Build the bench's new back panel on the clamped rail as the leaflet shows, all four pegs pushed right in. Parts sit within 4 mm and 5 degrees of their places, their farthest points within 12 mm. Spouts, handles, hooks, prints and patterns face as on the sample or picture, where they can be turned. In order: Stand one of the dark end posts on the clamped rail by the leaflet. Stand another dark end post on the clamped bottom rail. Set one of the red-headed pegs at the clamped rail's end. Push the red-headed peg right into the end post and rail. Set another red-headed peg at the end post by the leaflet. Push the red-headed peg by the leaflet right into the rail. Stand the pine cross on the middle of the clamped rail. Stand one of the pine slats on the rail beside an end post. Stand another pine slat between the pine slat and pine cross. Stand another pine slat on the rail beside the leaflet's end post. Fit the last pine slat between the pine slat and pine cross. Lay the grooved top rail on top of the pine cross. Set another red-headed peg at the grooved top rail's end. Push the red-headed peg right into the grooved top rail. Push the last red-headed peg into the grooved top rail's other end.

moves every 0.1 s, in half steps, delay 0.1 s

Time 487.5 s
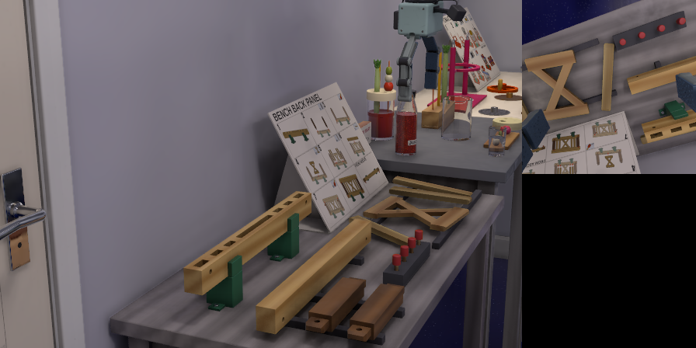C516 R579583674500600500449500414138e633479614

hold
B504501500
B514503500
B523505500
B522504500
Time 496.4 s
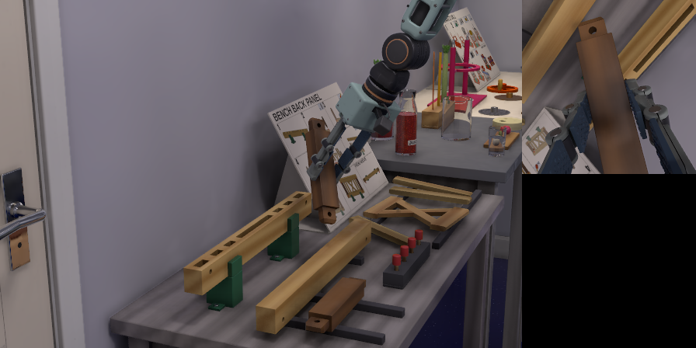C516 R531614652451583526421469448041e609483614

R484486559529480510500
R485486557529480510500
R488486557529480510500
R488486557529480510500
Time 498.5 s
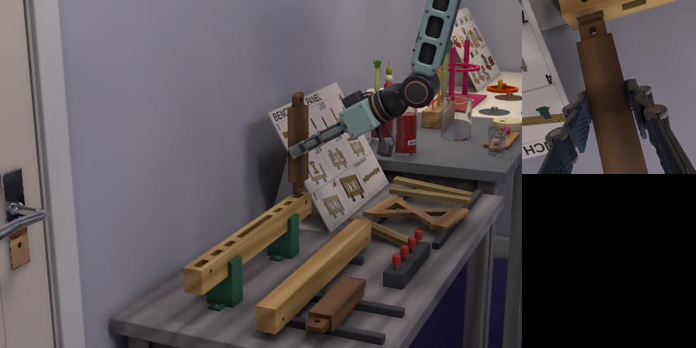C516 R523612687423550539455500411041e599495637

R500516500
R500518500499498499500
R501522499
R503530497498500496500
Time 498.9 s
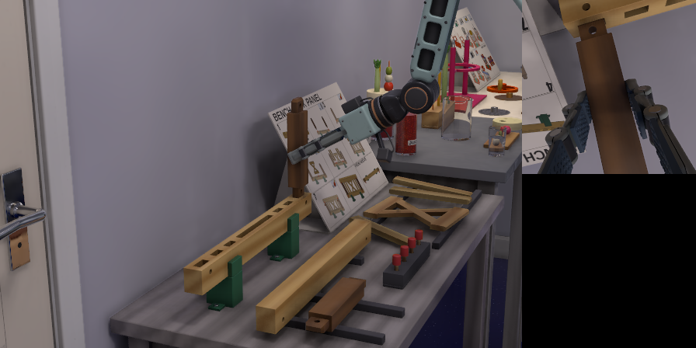C516 R523615687422549538456499410041e597498640

R503542497
R504548498
R504546498
R504542498
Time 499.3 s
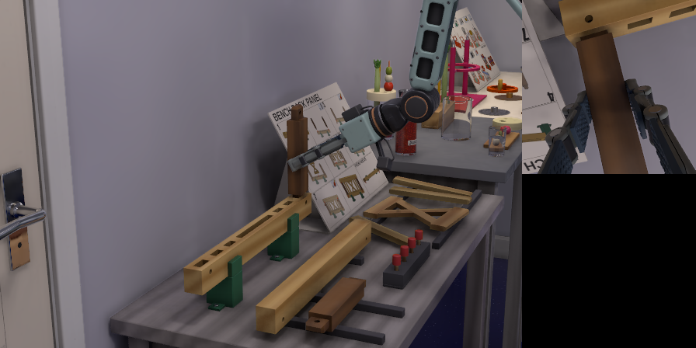C516 R523619687422549539456500410041e594501642

R504538498495502493500
R506536497494502492500
hold
R506528497494500492500
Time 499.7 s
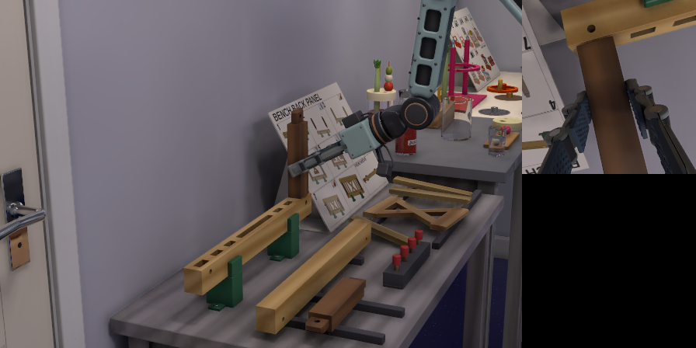C516 R523622687422549539455500411041e592503643

hold
hold
R503518497495500493500
R501512499497500494500
R501506499497500497500
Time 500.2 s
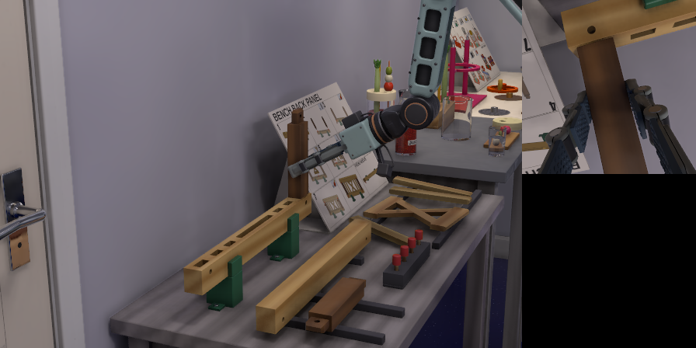C516 R523622687422549539456500410041e593503643

R501500499499500499500
R500498500
R500496500499500499514
hold
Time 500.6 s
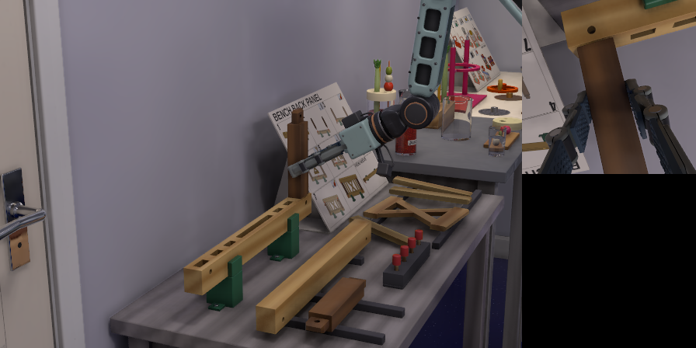C516 R523622687422550538456500410041e593503643

hold
hold
hold
hold
R506496497
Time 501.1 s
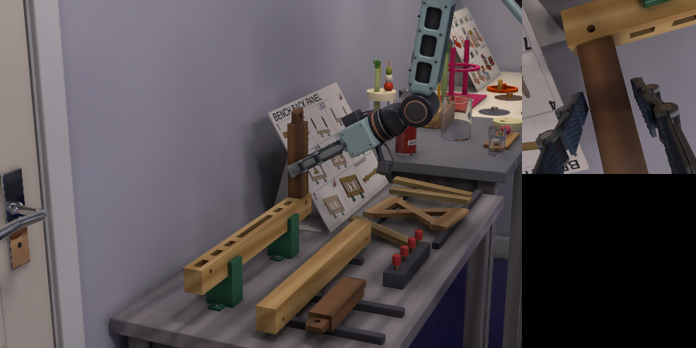C516 R523621687422550538456499410055e593502643

R515492492
R528484485
R536478479501498499500
R537478474503494494500
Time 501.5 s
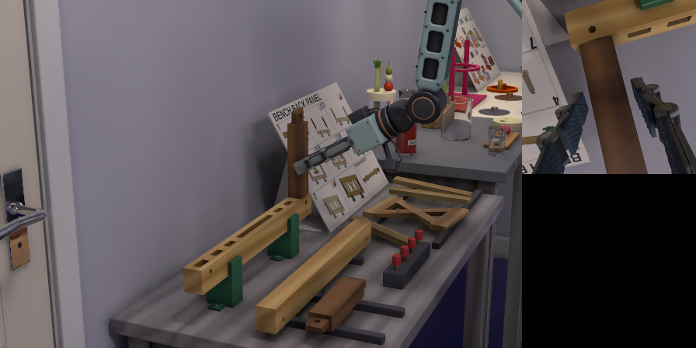C516 R527619684422550538456500410055e595500642

R533484473504492487500
R523490472506488481500
R513498471508482477500
R507504471509480473500
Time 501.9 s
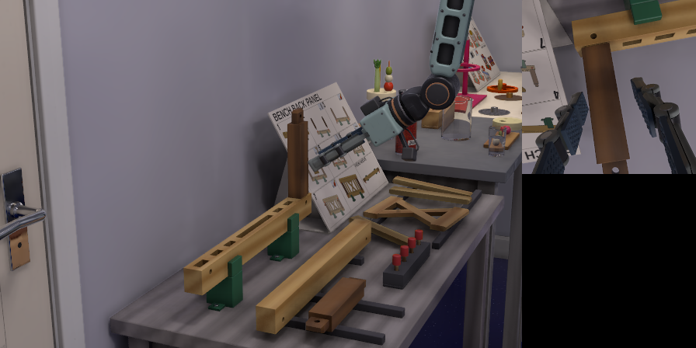C516 R533616678425557534463507407055e601493635

R505506472510480471500
R500508470510478471500
R500508470509478470500
R502508472509478470500
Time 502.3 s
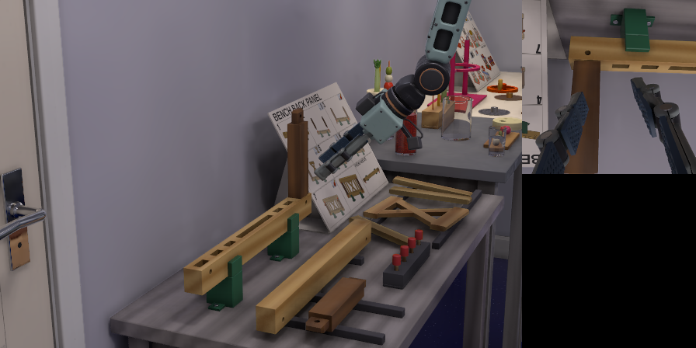C516 R534617672434570528481521404055e604488628

R502508472510478471500
R502508472510478471500
R500508470510480471500
R502508469510480471500
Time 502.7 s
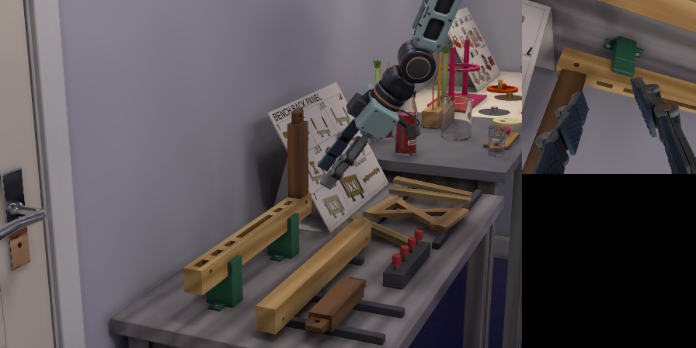C516 R535619666447581524503530405055e606486623

R500510465509478470500
R501512460509478470500
R500514456510478471500
R498516446510478471500
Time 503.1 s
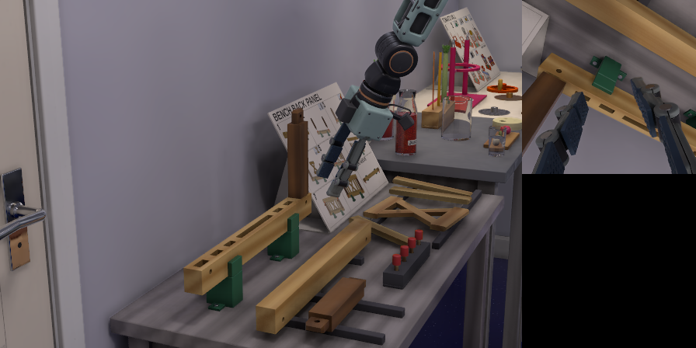C516 R535621658462590522525533409055e605485620

R496518439510478471503
R497522432509478470500
R496522428509478470500
R497524424510480471500
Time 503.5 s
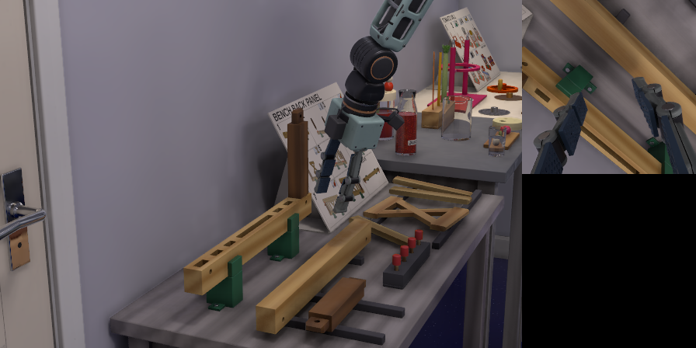C516 R534625644479595524547532418058e599487616

R497524418510478471500
R495524414510478471500
R497524412509478470500
R497524412509478470503
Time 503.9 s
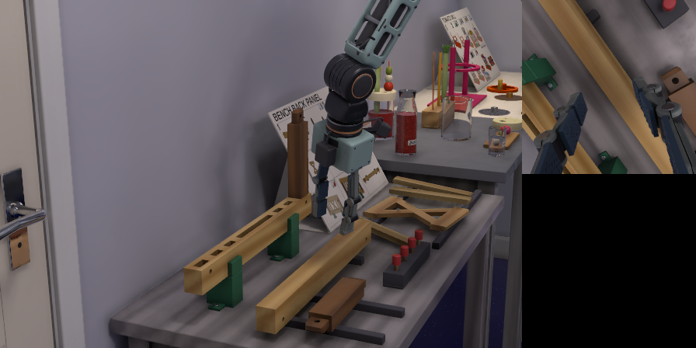C516 R533630626496595530566525429058e589492609

R498522414509478470500
R498520417509478473500
R498520419509480473500
R499524428507482474500
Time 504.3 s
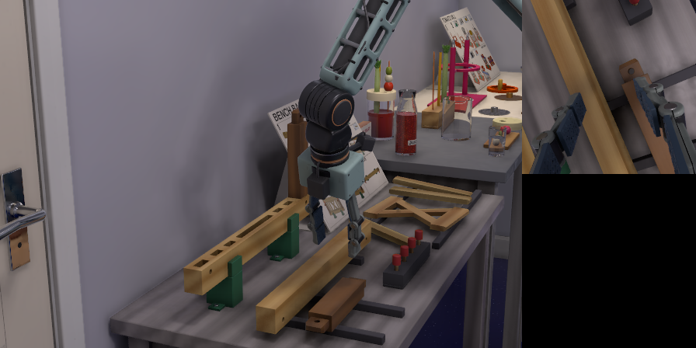C516 R533635607511592537581513443061e577500602

R499530439506484479500
R500532453505486483500
R499528466504490487500
R499522480501494493500
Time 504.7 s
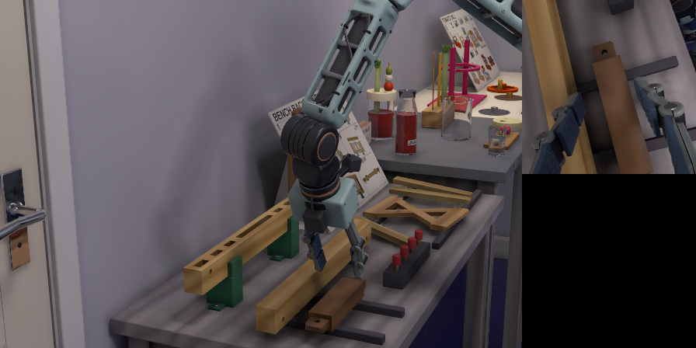C516 R533641594522587544589501454061e565514592

R501514490500498497500
R500506497
R499504499
hold
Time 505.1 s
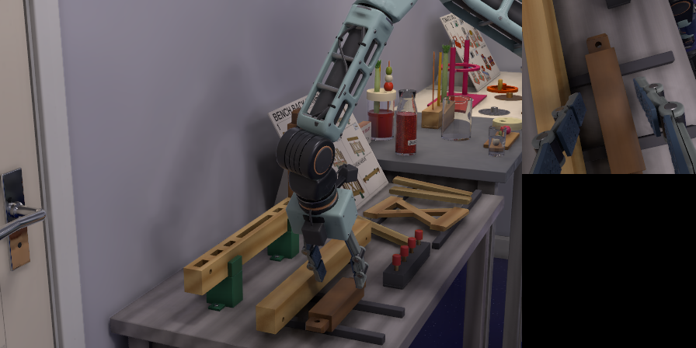C516 R532643592523587544589500455061e564516591

hold
hold
R500506500
R500514500501498501500
R501524501
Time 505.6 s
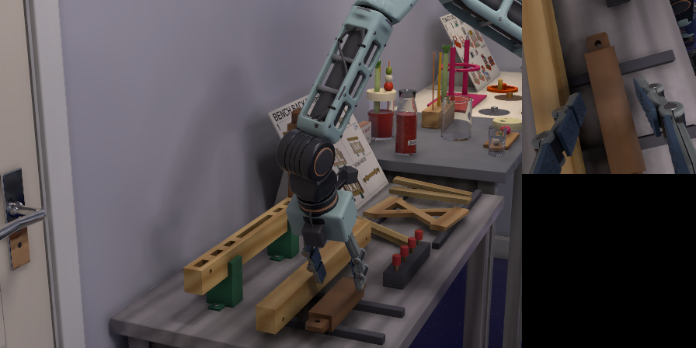C516 R533645592522587544589500455061e564516591

R501528501
R500530500
R500530500e486524503
R500524500e489518503
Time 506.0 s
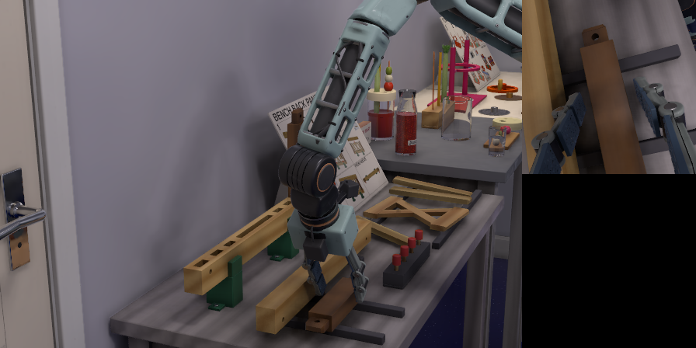C516 R533652593522586545590501455061e561521590

R499516501500500500460
R499508499500500500460
R500504500500500500460
R499502501500500500460
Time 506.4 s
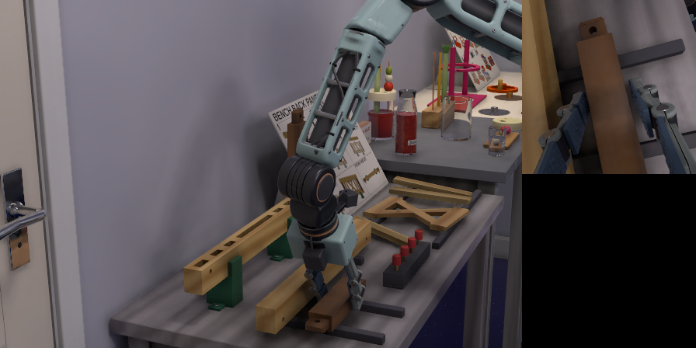C516 R532654593522586545590501455045e560523590

R500502500500500500460
hold
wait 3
R500496500
R500486500
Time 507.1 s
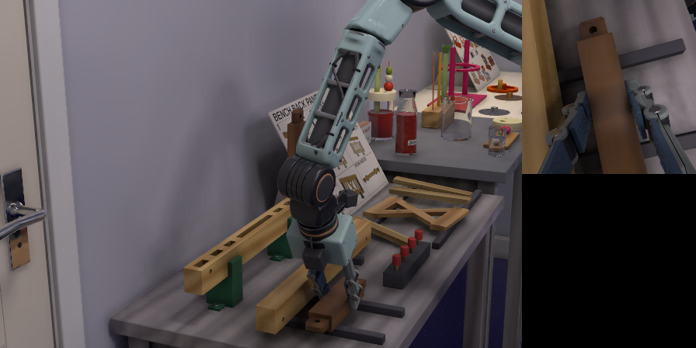C516 R532654593522586545589501455041e560523590

R499472501499502504500
R496464502499504507500
R490458502498506511500
R487456502498510517500
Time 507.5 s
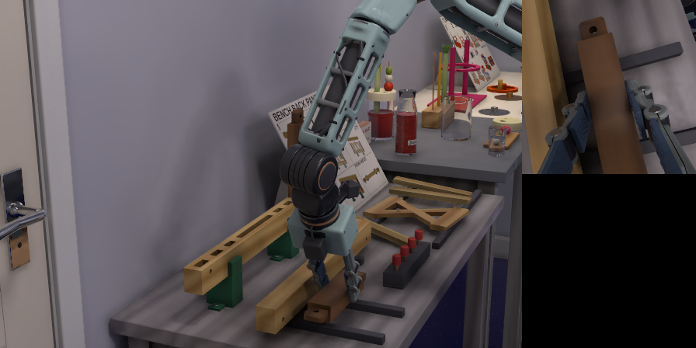C516 R532649593520587544589503454041e562519591

R483458503497514524500
R482462505495516528500
R479464505494516530500
R479466502493516531500
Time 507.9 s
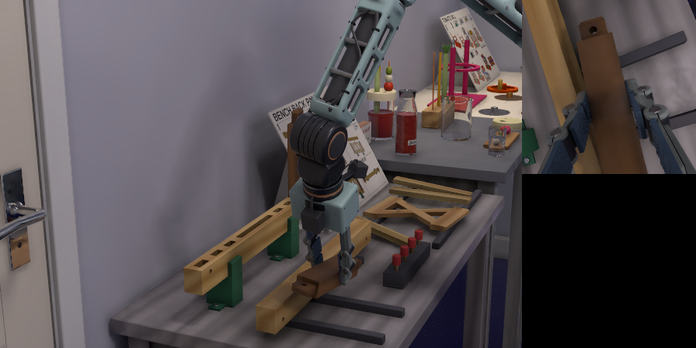C516 R529640594508591541582517446041e570508592

R479466502494516533500
R477466501494518533500
R476466500494518530500
R476468500494518530500
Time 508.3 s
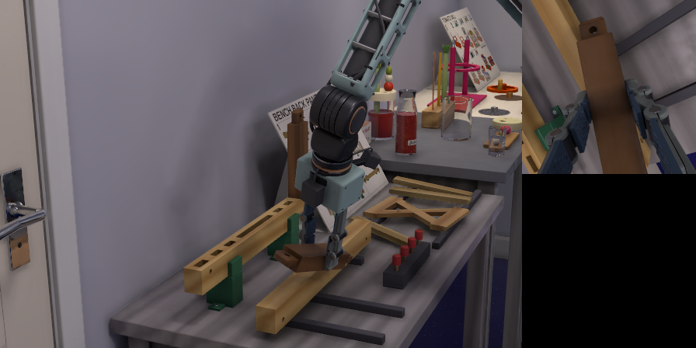C516 R524633594490593536569532435041e579499591

R477470498493518531500
R477468498493518531500
R476468497493518531500
R476470494491518530500
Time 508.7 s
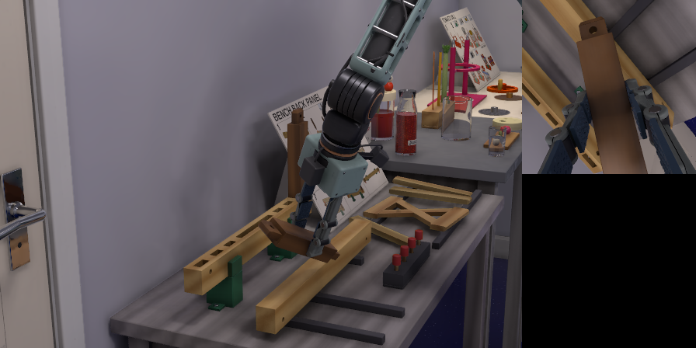C516 R519626594474590534550543425041e587493588

R477472492491518530500
R474472493490520532500
R473474491488520530500
R471474493488520527500
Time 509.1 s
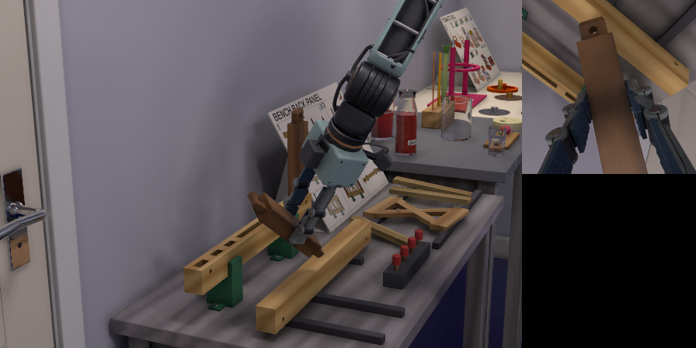C516 R513620593458585532528546416041e593490583

R467476494488520527500e509500484
R464478494488520530500e502502486
R462478497487520532500e498504485
R459480497486520530500
